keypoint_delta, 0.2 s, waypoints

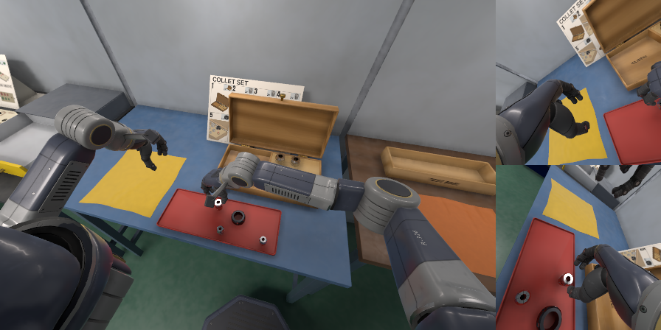R -107 562 348, 0 100 0, -80 0 59, 45, tips 15 17 124, 24 77 125, 6 77 125, -10 40 66, -22 39 59. L -279 432 401, 0 100 0, -9 0 -100, 47, tips 15 -16 124, 24 -78 126, 7 -78 125, -10 -40 66, -21 -39 59. Base. Head 14 49. Camera 646, 0 75 66, 100 0 0

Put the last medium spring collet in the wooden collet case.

R500542498497500502505500498i500500500r500500500l500500499 L500500500499500496500500505t500501500m500500500r500500500l500500499 B500500500
